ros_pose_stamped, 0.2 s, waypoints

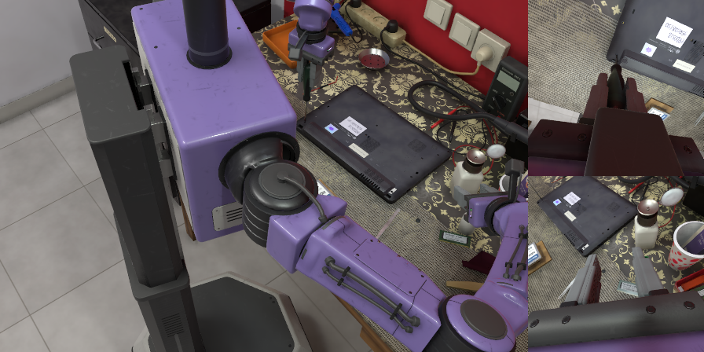R 512 -168 178, 20 79 -58, 97 -24 0, 42. L 347 271 165, -1 -1 -100, 54 -84 1, 23. Base. Camera -107 -685 1096, 21 59 -78, 94 -34 -1
right_pose: {position: {x: 0.5117, y: -0.1680, z: 0.1779}, orientation: {x: -0.699, y: -0.547, z: -0.363, w: 0.284}}
right_gripper: {position: 0.0421}
left_pose: {position: {x: 0.3473, y: 0.2706, z: 0.1648}, orientation: {x: 0.960, y: 0.279, z: -0.004, w: 0.004}}
left_gripper: {position: 0.0232}
base: {forward: 0.0000, left: 0.0000, turn_left: 0.000}

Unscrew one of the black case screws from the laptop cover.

right_pose: {position: {x: 0.5117, y: -0.1681, z: 0.1779}, orientation: {x: -0.699, y: -0.546, z: -0.363, w: 0.284}}
left_pose: {position: {x: 0.3501, y: 0.2664, z: 0.1657}, orientation: {x: 0.996, y: -0.084, z: -0.002, w: 0.005}}
left_gripper: {position: 0.0003}
base: {forward: 0.0001, left: 0.0000, turn_left: 0.000}
